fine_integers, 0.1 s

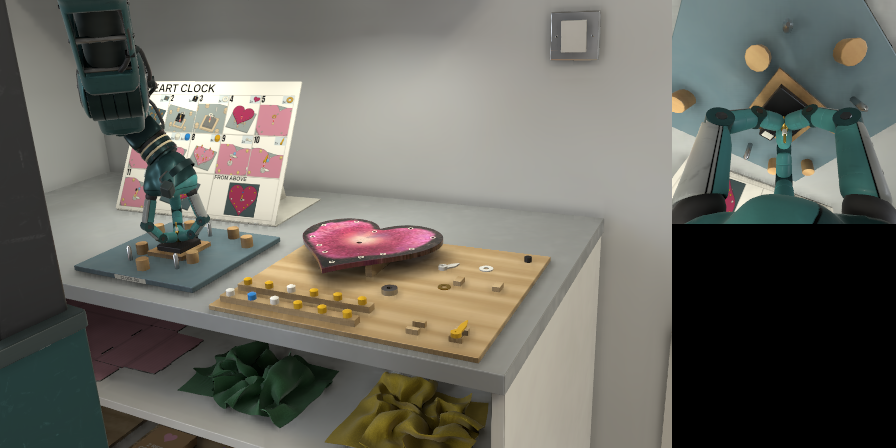R 422 305 891, -1 0 -100, -25 97 0, 3, tips 0 -9 136, 9 5 136, -8 5 136. Base. Camera -411 -641 1314, 77 55 -32, 56 -82 -7
42209,30468,89146,3969,-31106,26,285,0,-945,13550,915,529,13567,-793,458,13557,0,0,0

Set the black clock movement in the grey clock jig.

42187,30477,89101,3958,-31112,12,0,0,-492,13281,319,-69,13071,-343,208,13231,7,0,0
